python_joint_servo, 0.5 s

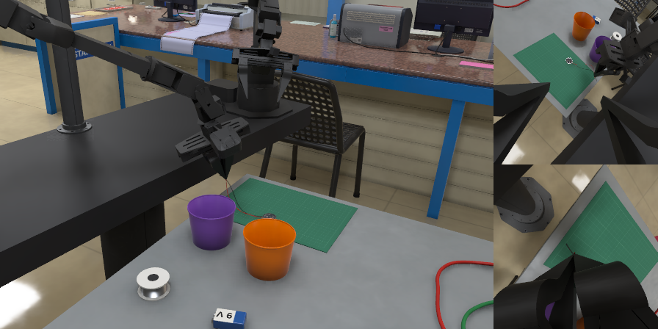R joints 64 33 83 0 47 92, 300 15 73, 13 26 -96, 46 84 29, 0. L joints 51 -14 127 8 29 176, 290 158 209, 33 -53 -78, -78 -62 9, 66. Camera 855 -665 513, -53 73 -43, 80 60 3
right.servo_j([1.112, 0.574, 1.452, -0.007, 0.824, 1.610])
right.gripper.move(0.000)
left.servo_j([0.898, -0.246, 2.218, 0.148, 0.505, 3.065])
left.gripper.move(0.066)

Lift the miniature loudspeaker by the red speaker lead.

right.servo_j([1.034, 0.550, 1.326, -0.016, 0.914, 1.573])
